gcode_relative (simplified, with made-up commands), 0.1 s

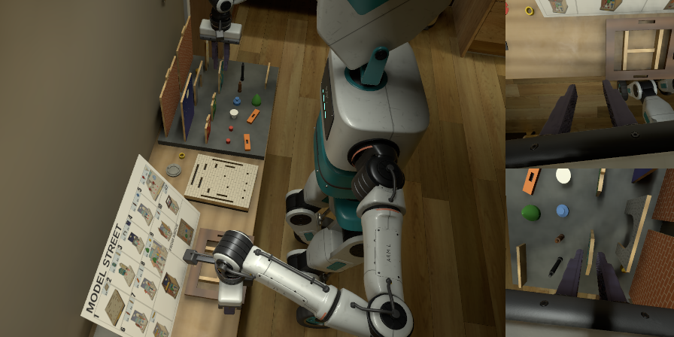R 435 -395 107, 0 0 -100, 99 -12 0, 23. L 359 440 157, 0 0 -100, 0 -100 0, 45. Base. Camera 360 806 1207, -3 -57 -82, -100 -3 6

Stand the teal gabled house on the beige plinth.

T1 G91 G1 X0.0 Y0.0 Z0.0 A0.0 B0.0 C0.0 S0.5
